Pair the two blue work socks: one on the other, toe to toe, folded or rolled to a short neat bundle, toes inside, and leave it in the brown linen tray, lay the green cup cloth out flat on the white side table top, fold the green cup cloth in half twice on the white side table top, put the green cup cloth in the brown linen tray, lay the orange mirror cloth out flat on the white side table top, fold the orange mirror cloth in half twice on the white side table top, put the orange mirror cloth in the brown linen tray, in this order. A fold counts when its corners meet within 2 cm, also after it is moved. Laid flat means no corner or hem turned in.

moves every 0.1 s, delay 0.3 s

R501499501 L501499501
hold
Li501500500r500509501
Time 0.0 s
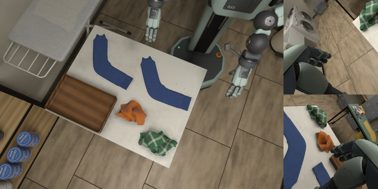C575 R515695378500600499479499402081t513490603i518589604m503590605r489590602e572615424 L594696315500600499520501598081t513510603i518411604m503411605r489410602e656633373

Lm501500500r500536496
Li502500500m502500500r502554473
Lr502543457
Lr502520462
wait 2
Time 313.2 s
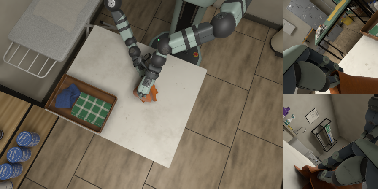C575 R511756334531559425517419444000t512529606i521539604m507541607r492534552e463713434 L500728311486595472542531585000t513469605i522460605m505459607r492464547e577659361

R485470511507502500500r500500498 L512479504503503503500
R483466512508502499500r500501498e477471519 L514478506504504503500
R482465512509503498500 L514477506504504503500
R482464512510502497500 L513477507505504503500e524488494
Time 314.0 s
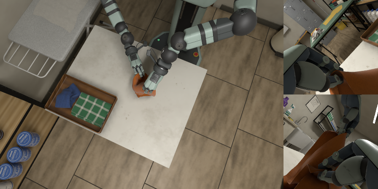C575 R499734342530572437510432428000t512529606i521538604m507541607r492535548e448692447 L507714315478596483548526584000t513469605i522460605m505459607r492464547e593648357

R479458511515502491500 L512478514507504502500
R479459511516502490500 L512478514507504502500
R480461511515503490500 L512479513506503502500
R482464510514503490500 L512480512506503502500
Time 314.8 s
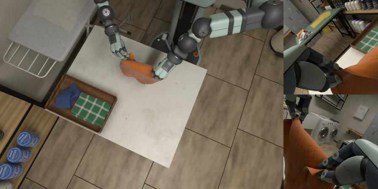C575 R482702352548581466492466406000t512529606i521538604m507541607r492536547e444669460 L516697326471596502555515582000t513469605i522460605m505459607r492464547e610639357

hold
L502499500
hold
hold
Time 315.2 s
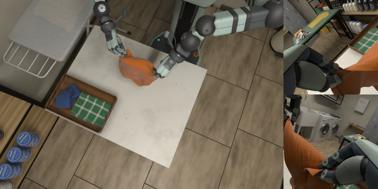C575 R481700352550581468490469406000t512529606i521538604m507541607r492536547e444668460 L516696326471596503556514582000t513469605i522460605m505459607r492464547e611638358

R501500501500501500500
L502499500
hold
hold
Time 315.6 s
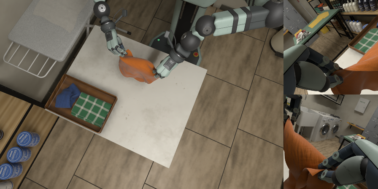C575 R481700352549581468490468406000t512529606i521538604m507541607r492536547e444668461 L517696326471596503556514582000t513469605i522460605m505459607r492464547e611638358

hold
hold
hold
hold
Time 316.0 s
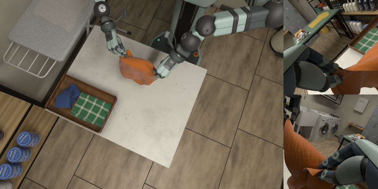C575 R481700352549581468489469406000t512529606i521538604m507541607r492536547e444668461 L517696326471596503556514582000t513469605i522460605m505459607r492464547e611638358

hold
hold
hold
hold
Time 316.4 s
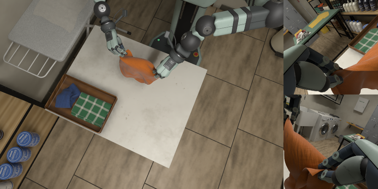C575 R481700352549581468489469406000t512529606i521538604m507541607r492536547e444668461 L517696326471596503556514582000t513469605i522460605m505459607r492464547e611638358

hold
hold
hold
hold
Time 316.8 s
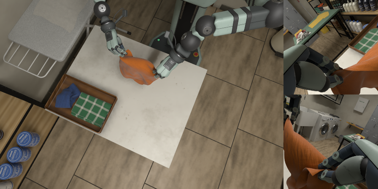C575 R481700352549581468489469406000t512529606i521538604m507541607r492536547e444668461 L517696326471596503556514582000t513469605i522460605m505459607r492464547e611638358

hold
hold
hold
hold
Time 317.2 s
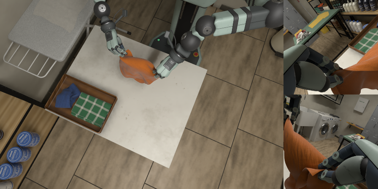C575 R481700352549581468489469406000t512529606i521538604m507541607r492536547e444668461 L517696326471596503556514582000t513469605i522460605m505459607r492464547e611638358

hold
hold
hold
hold
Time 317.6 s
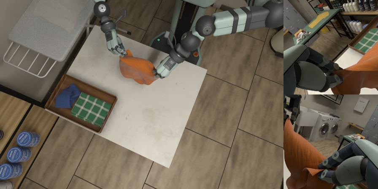C575 R481700352549581468489469406000t512529606i521538604m507541607r492536547e444668461 L517696326471596503556514582000t513469605i522460605m505459607r492464547e611638358

hold
hold
hold
R502497504503500500500 L503499505502500499500
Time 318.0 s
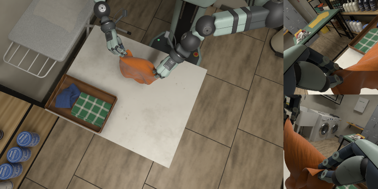C575 R481700352549581468489469406000t512529606i521538604m507541607r492536547e444668461 L517696326471596503556514582000t513469605i522460605m505459607r492464547e611638358

R502495509505501500500 L505498511504500498500
R503494513507501499500 L507496516505500498500
R503494516508501499500e500498502 L508496518505500497500
R503493516509501499500 L508496518506501497500
R503494516509501499500 L508497519506501497500e502499501
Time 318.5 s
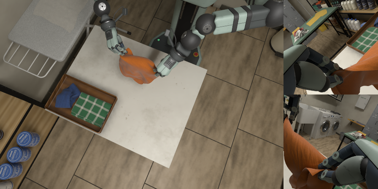C575 R481699355550582472488475404000t512529606i521538604m507541607r492536547e444666462 L518695330473596508556509582000t512469605i522460605m505459607r492464547e612637358

R503492519511502499500 L509496522508501497500
R504490524514502498500 L511495527509500496500
R505489528516502498500 L513493532510500495500
R505489530516503498500 L514493535511501494500
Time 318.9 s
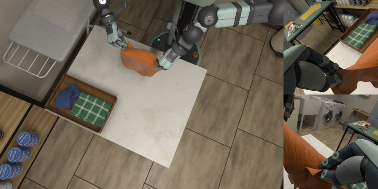C575 R482697363551584483486489402000t512530606i521538604m507541607r492536547e444665463 L521694339477596517557499582000t512468605i522460605m505459607r492464547e613635359

R504489528515503498500 L513494532511501494500
R503491525514502498500 L511496528510501495500
R502493520513501498500 L510496523508500496500
R502494517511501498500 L509497520507500496500
